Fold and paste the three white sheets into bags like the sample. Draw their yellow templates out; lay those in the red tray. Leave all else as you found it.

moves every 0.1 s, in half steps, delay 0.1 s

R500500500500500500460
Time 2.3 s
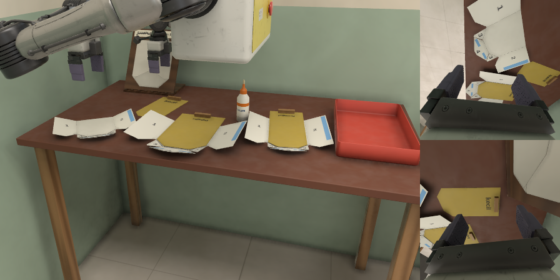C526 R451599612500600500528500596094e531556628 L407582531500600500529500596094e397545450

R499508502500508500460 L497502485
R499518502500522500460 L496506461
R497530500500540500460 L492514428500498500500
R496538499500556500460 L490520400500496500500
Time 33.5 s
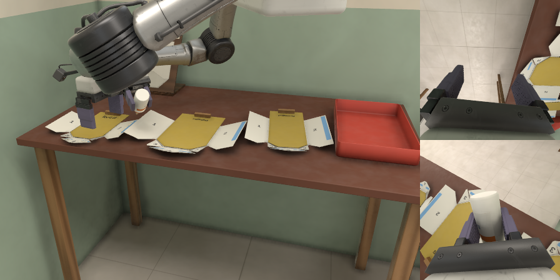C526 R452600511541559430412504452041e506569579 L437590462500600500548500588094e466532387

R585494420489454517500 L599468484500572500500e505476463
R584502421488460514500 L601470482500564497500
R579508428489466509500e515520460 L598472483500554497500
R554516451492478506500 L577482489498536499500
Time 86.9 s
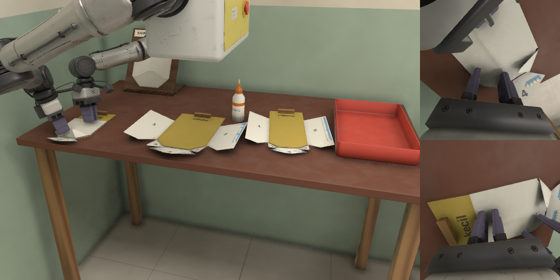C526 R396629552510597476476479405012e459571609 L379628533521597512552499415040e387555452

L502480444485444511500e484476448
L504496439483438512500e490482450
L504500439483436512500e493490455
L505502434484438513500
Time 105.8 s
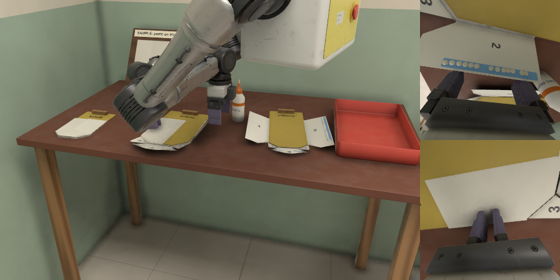C526 R453630541518598494471500404014e518569576 L506614526500600500531500595094e459581461

L424522525504500508500
L434564523506500518500
L446588515507500526500
R507510501 L457574514508500528500
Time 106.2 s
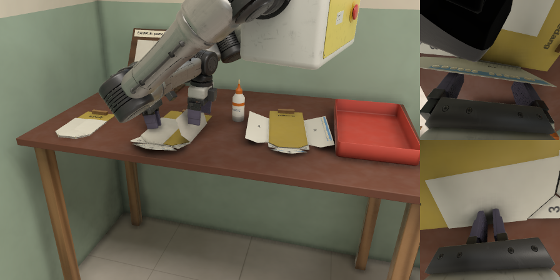C526 R453630541519598494471500404014e518569576 L490620531492600503531500595094e452575460

L475552508507500519500
L495534503504500508460
L503520500502500501460
L506512499500500500460
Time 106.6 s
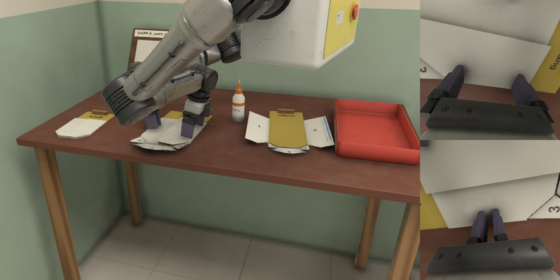C526 R453630541519598494471500404014e518569576 L485629533480598507531500595094e453577460

L506512499498500499460
L504512498500500500460
L504512495500500500460
L504512495500500500460
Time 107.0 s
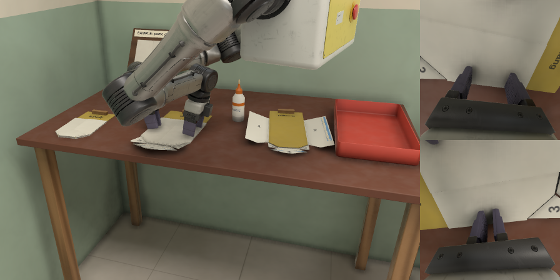C526 R453630541519598494471500404014e518569576 L485629533481598507531500595065e453577460

L504512498500500500460
L504512498500500500466
hold
hold
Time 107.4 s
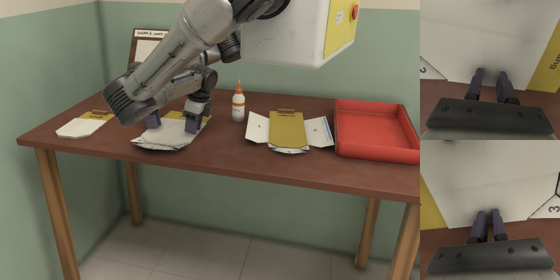C526 R453630541519598494471500404014e518569576 L485629533481598506532500595025e453577460

hold
hold
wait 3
L504506495500500500525e496496499
L504480483498510499500e481484495
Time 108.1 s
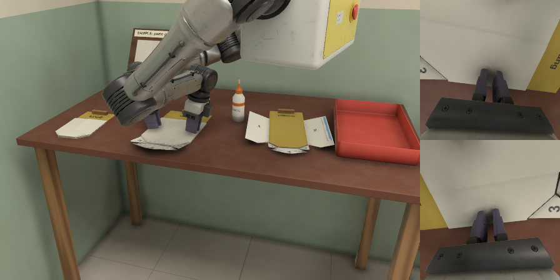C526 R453630541519598494471500404014e518569576 L485629533481598507532500595014e453577460

L505454465495522496500
L504456436494540492500
L506478409489556488500
L506496393487566487500
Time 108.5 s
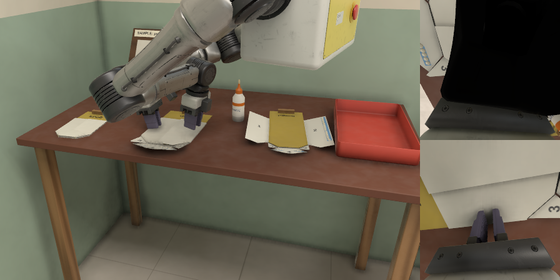C526 R453630541519598494471500404014e518569576 L486622524486599507551501586028e447573455

L506500393487566484500e455464423
L506502393489562485500e459462424
L506504396489554488500
L507508420494534492500
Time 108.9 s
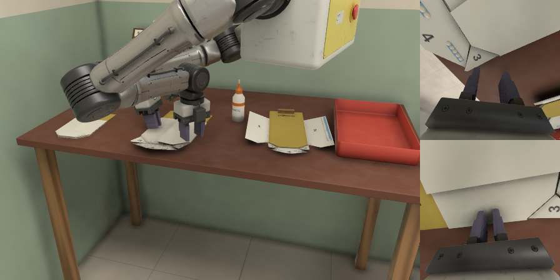C526 R453630541519598494471500404014e518569576 L486622501498600503584501554039e438566439

L504512451495514496500
L504510477
hold
hold
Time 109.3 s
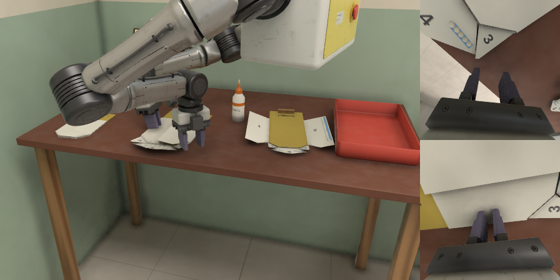C526 R453630541519598494471500404014e518569576 L487624492500600500589500545039e436564430

hold
hold
hold
hold
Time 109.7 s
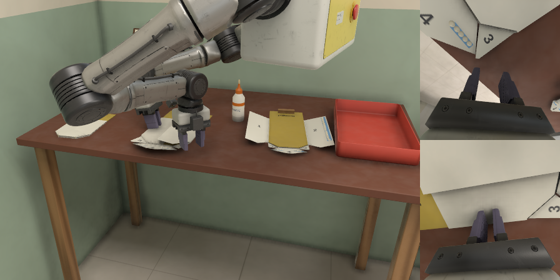C526 R453630541519598494471500404014e518569576 L487624492500600500589500545039e436564430

L505516504
L506530508
L506534505
L503530503502498501500
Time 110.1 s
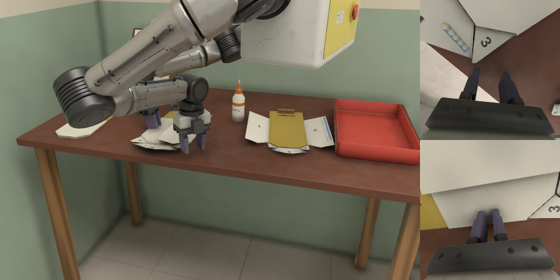C526 R453630541519598494471500404014e518569576 L487628493500600500589500545039e437565431

L499518504
L495504512
L492478519
L492460522e485476521
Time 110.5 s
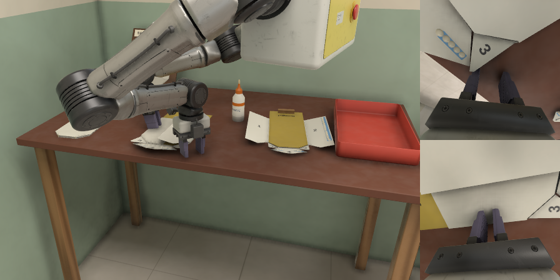C526 R453630541519598494471500404014e518569576 L487630495500600500589500546039e438567431

L487456531
L481464541
L476478550
L475496552
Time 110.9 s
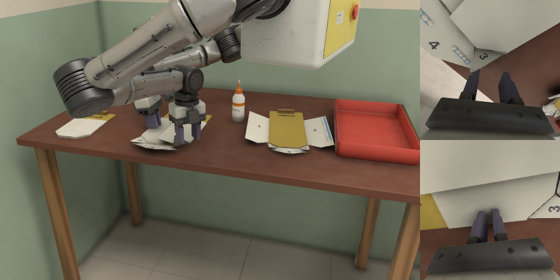C526 R454630541519598494471500404014e518569576 L483622502500600500589500546039e435563436

L480524543
L486544533504500501500
L484538531521500509500
L483518533537500518500
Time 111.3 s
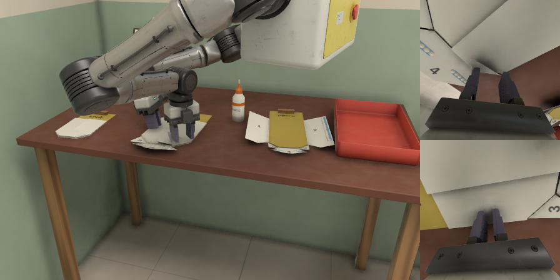C526 R454630541519598494471500404014e518569576 L478627511499600503589500546039e437563442

L491510521530500514500
L499510507513502506461
L502510501502500501500
L502512501
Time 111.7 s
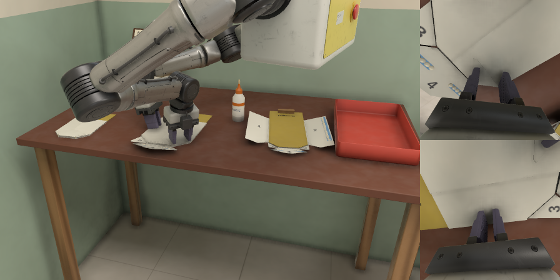C526 R454630541519598494471500404014e518569576 L476629515491598519589500545039e438566439

hold
L503512500
hold
hold
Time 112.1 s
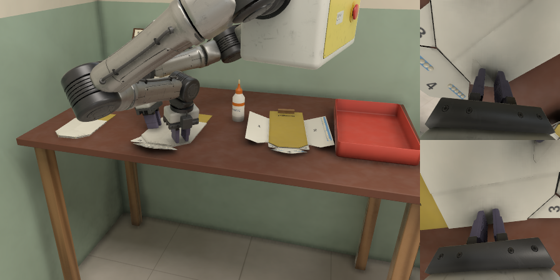C526 R454630541519598494471500404014e518569576 L476629515491598518589500546016e438566439

hold
hold
hold
L504512495500500500539
